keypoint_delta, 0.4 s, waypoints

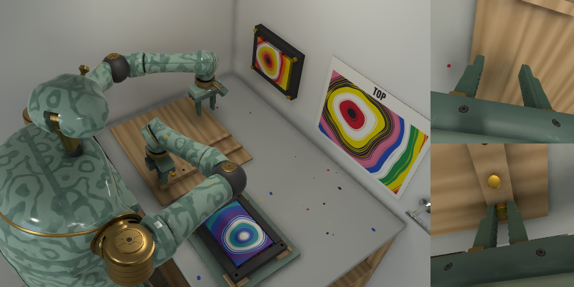R -174 1069 831, -1 100 -1, 56 0 -83, 15. L -35 1016 1106, 0 100 0, -82 0 -57, 48. Base. Camera 1118, 0 74 68, 100 0 0

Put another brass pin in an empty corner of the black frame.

R500466500509500488493500512 L499500499 B500501500
